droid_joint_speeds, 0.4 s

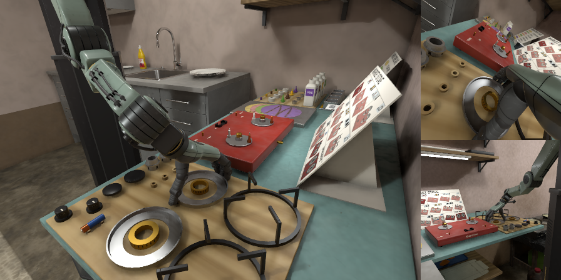R joints -23 36 40 39 -84 -104, 538 336 19, -2 3 -100, -51 86 3, 115, tips 19 -30 139, 27 136 143, 5 136 146, -16 130 144. Torso joints 755. Base. Camera 1005 258 373, -88 21 -43, 26 97 -4

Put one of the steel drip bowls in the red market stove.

[0.00, -0.01, 0.01, 0.00, 0.00, 0.01, 0.00, 0.000, 0.035, 0.016, 0.000, -0.026, 0.011, 0.000, -0.005, -0.002, 0.000, 0.004, -0.003, 0.000, 0.000, 0.000, 0.000]
